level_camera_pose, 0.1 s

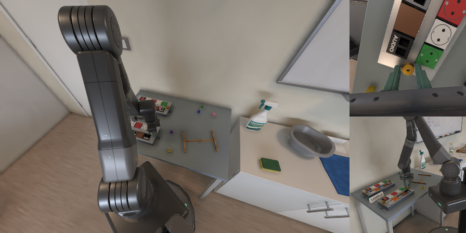R -129 679 440, 0 100 0, -15 0 99, 30. Base. Head -43 50. Camera 737, 0 76 64, 100 0 0
R468670360500600500485500599030 B500500500 E500500

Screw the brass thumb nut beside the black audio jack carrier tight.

R468670360499600500441500581030
